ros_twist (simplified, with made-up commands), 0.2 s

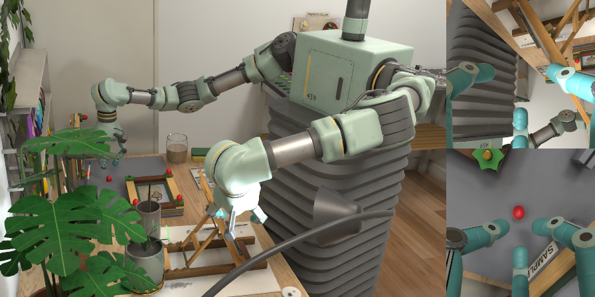R 552 -477 77, 3 0 -100, 94 -34 3, 29, tips 0 -22 147, 19 11 146, -20 11 147. L 507 156 235, -49 -45 -75, 87 -35 -36, 61, tips 0 39 147, 33 -19 146, -33 -19 146. Base. Camera 1058 807 763, -55 -72 -42, -81 58 6

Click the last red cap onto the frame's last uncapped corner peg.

right_twist: {linear: {x: 0.004, y: 0.001, z: -0.028}, angular: {x: 0.03, y: 0.05, z: -0.01}}
right_gripper: {position: 0.029}
right_thumb: {thumb_x: 0.000, thumb_y: 0.000, thumb_z: 0.000}
right_index: {index_x: 0.000, index_y: 0.000, index_z: 0.000}
right_middle: {middle_x: 0.000, middle_y: 0.000, middle_z: 0.000}
left_twist: {linear: {x: 0.001, y: 0.002, z: 0.000}, angular: {x: 0.00, y: 0.00, z: 0.00}}
left_gripper: {position: 0.061}
left_thumb: {thumb_x: 0.000, thumb_y: 0.000, thumb_z: 0.000}
left_index: {index_x: 0.000, index_y: 0.000, index_z: 0.000}
left_middle: {middle_x: 0.000, middle_y: 0.000, middle_z: 0.000}
cmd_vel: {linear: {x: 0.000, y: 0.000}, angular: {z: 0.00}}
